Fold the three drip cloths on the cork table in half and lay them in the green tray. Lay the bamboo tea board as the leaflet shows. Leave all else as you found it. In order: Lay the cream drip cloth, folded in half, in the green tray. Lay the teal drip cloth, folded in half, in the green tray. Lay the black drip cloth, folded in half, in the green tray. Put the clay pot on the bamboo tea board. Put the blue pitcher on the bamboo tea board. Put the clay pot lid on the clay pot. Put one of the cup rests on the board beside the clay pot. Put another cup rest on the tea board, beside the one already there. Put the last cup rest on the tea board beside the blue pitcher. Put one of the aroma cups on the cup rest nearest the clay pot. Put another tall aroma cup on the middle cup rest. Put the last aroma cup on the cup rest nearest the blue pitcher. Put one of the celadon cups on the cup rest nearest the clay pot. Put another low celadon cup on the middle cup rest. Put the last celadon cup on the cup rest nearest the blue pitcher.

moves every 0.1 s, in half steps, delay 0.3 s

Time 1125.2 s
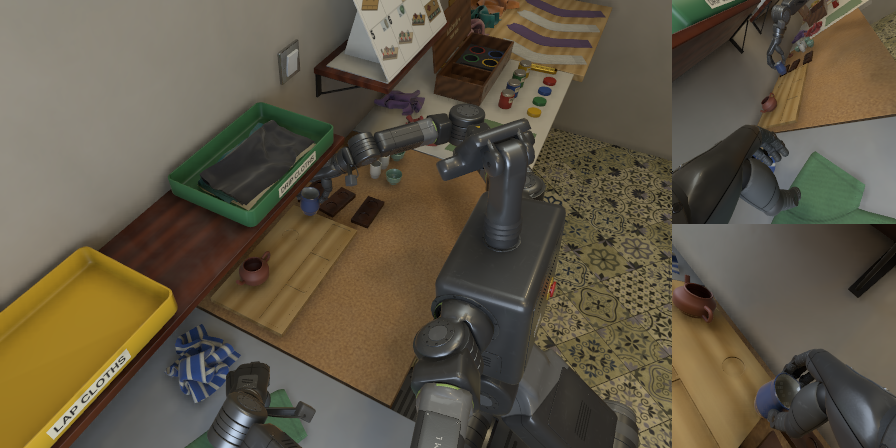C546 R483734505480598502402480509045t515519624i521579625m504579625r488574622l472575610e589693534 L466726356499599510508510401046t515484624i521423625m504422625r487422622l472420609e526673279

R468502453500480500500t501513498e455496486
R473502460500484500500t501514497i500491499
R481500468500488500500t501515497i500490499m501496499r500499500
R487500478500492500500
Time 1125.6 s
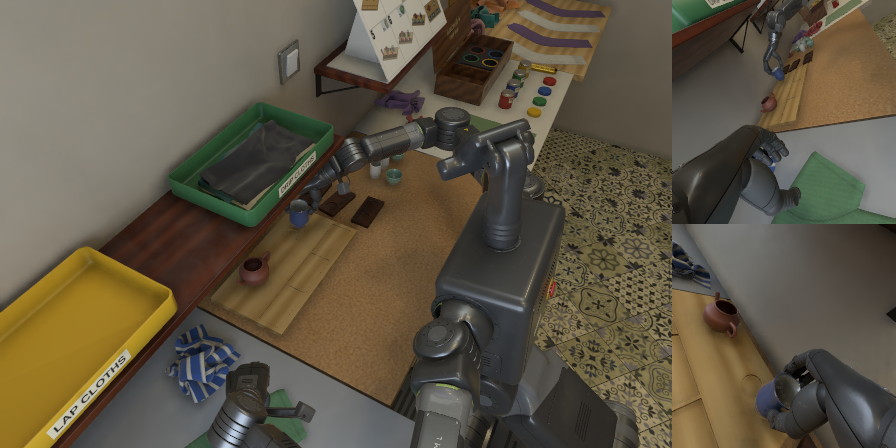C546 R476735494482598499402482494045t516518624i520579625m504579625r488574622l472575610e579693531 L466726356499599510508510401046t515484624i521423625m504422625r487422622l472420609e526673279

R493498490500496500500
Rt500514498
hold
hold
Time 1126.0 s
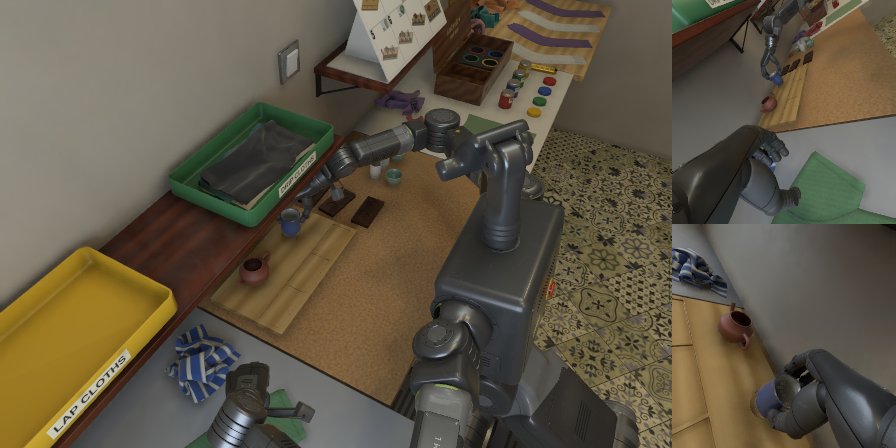C546 R471736487483598498403483485045t516519624i521579625m504579625r488573622l472575610e573693529 L466726356499599510508510401046t515484624i521423625m504422625r487422622l472420609e526674279

hold
Rt501513498i500491499m500497500
R504498501t501512498i500492499
Rt501511498
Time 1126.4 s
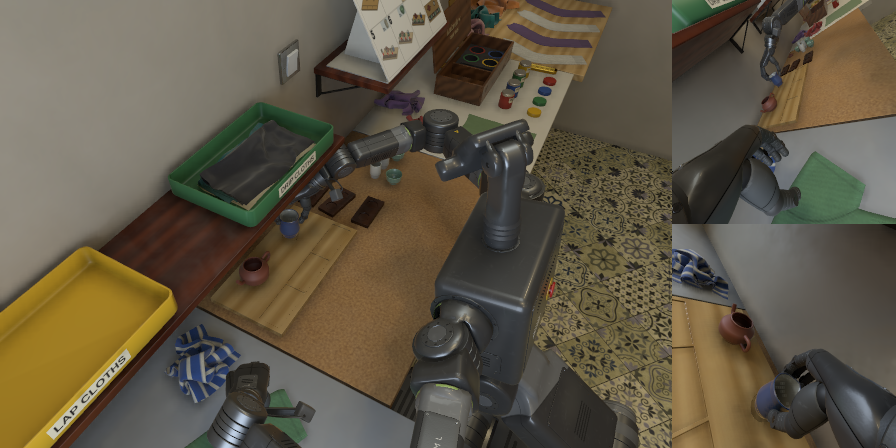C546 R471736487483599497403483485045t515519624i521578625m504579625r488573622l472575610e572693529 L466726356499599510508510401046t515484624i521423625m504422625r487422622l472420609e526674279

hold
Rt501510498i499493499
hold
hold
R503498502t501513498i500492499
